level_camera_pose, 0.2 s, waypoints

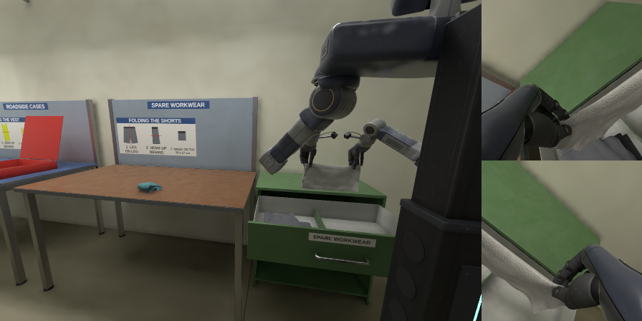R 609 200 946, 1 100 0, 10 0 99, 1, tips 15 37 125, 21 54 126, 7 53 126, -12 47 122, -28 49 109. L 390 201 982, -1 100 0, -22 0 -97, 0, tips 16 -39 125, 22 -53 126, 2 -49 125, -13 -46 122, -27 -49 109. Base. Camera 1199, 0 18 98, 100 -1 0
R652550487501600500510500599001t500500500i500500500m500500500r500500500l500500500 L597550496499600500478500403000t500500500i500500500m500500500r500500500l500500500 B500500500

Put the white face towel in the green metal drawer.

R652550487501600500510500599000t506540478i499477489m498488494r500501500 Lt505460478i496523488m503511494r500499500l500499500 B498453499
